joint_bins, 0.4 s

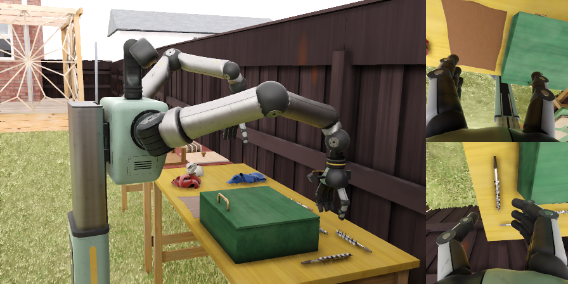R joints 119 39 -136 74 -69 28 37, 618 -401 182, 1 0 -100, 10 99 0, 61, tips 0 -44 145, 23 34 146, 0 34 146, -23 34 146. L joints 137 21 -125 95 -72 42 -113, 542 141 337, 0 0 -100, 0 -100 0, 126, tips 0 76 145, 23 -74 147, 0 -74 147, -23 -74 147. Torso joints 746. Base. Camera -266 -1381 634, 41 90 -18, 91 -41 1

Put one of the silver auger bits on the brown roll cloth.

112 131 139 125 130 115 127 96 128 131 128 128 126 128 128 126 128 128 126 128 128 128 128 128 128 128 128 255 128 128 128 128 128 128 128 128 128 128 128 128 128 128 128 128
